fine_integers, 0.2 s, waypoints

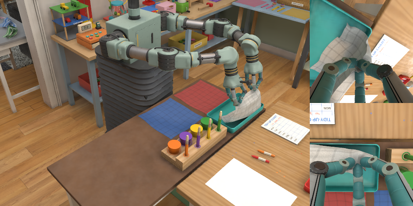R 679 -19 145, 31 -3 -95, -57 -81 -15, 10, tips 0 -21 144, 12 0 146, -3 -6 146. L 699 162 145, 31 -3 -95, 57 81 15, 3, tips 0 0 146, 8 -11 148, -11 -11 141. Base. Camera 1139 -1188 1009, -52 62 -59, 77 63 -1
67868,-1917,14501,-28902,9442,-4698,1042,0,-2134,14407,1162,-45,14607,-325,-582,14581,69914,16151,14521,8896,26902,914,331,0,-38,14590,783,-1058,14756,-1129,-1051,14085,0,0,0

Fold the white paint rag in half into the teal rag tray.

67116,-1938,15677,-28949,9462,-4447,2198,0,-640,13704,-1715,-1027,12671,2510,-1400,12309,69133,16268,15722,8951,27060,898,1428,0,-2045,13217,-2000,1164,12450,-90,-80,13396,6,18,-2
